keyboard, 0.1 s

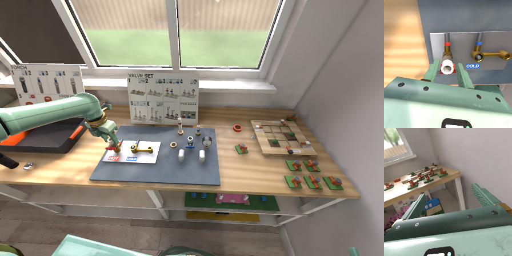R 553 566 -7, 37 7 93, 93 3 -37, 110. L -380 496 401, 0 100 0, 96 0 -29, 42. Camera 596, 0 71 70, 100 0 0

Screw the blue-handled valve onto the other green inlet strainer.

L> r5
